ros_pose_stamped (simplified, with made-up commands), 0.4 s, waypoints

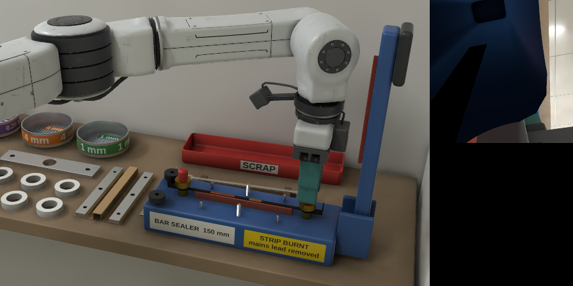R 737 -488 100, 0 0 -100, -98 18 0, 26. Camera -92 -416 618, 88 8 -48, 10 -99 3
pose: {position: {x: 0.7374, y: -0.4876, z: 0.1003}, orientation: {x: -0.640, y: 0.768, z: 0.000, w: 0.000}}
gripper: {position: 0.0260}

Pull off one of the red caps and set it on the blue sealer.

pose: {position: {x: 0.7366, y: -0.4879, z: 0.0967}, orientation: {x: -0.641, y: 0.767, z: -0.001, w: 0.000}}
gripper: {position: 0.0200}
